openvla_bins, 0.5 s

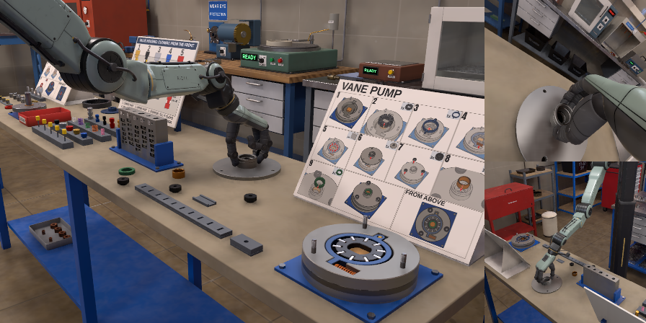R 13 -10 1308, 0 95 31, 86 -16 49, 48, tips 20 21 149, 31 88 150, 8 89 150, -13 48 78. Base. Camera 430, 0 -95 -31

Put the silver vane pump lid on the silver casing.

129 109 103 128 130 129 72 128 132 126 127 124 127 128 124 127 128 129 124 128 128 128
